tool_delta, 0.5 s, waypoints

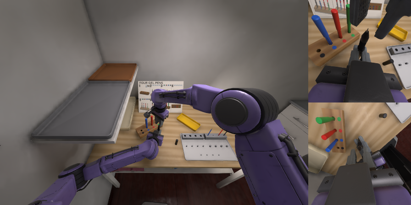R 32 523 409, 0 100 0, 74 0 -67, 22. L 32 622 410, 27 50 82, 95 0 -31, 11. Base. Camera 1493, 0 65 76, 100 0 0

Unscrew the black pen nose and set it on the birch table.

R499500527500500501500 L500500500500500500489 B500500500
